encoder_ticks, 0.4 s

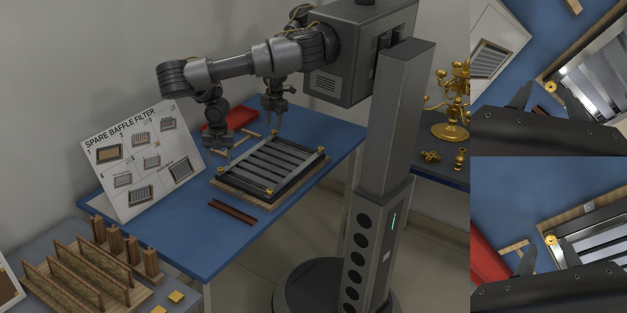R joints 76 -2 -112 95 -70 -16 102, 393 1 942, 0 0 -100, -100 8 0, 46. L joints 77 53 -118 120 -59 -25 -77, 357 342 943, 0 0 -100, -76 -65 0, 60. Torso joints 926. Base. Camera -759 1388 1949, 59 -60 -54, -72 -70 -1
2913,2020,777,3129,1252,1868,3206,46,2927,2648,705,3415,1378,1762,1166,60,926,0,0,2048

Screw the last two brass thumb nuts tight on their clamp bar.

2984,2013,819,3033,1231,1973,3121,59,3019,2641,746,3350,1309,1890,1140,60,926,0,0,2048
